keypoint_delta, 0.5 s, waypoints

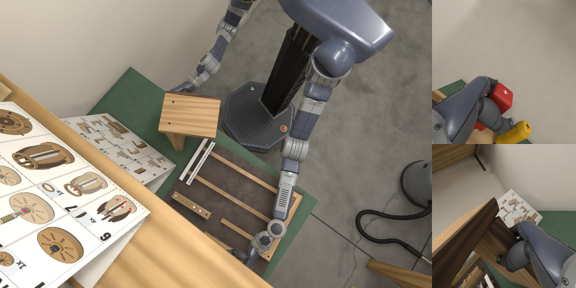R -158 1035 373, -9 32 -94, -100 -4 9, 22, tips 15 25 125, 20 62 125, 5 62 125, -13 61 122, -28 59 109. L 19 1060 -184, -97 24 -7, -7 0 100, 57, tips 15 -10 124, 21 -80 125, 4 -83 125, -12 -85 122, -27 -80 109. Base. Camera 2103, 0 97 24, 100 0 0

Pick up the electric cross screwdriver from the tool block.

R500499500485500502515501499t506540483i499481492m500493497r500496499l501497499 L500500500501500484499500516t500492500i500509500m500510500r500510500l500509500 B500500500
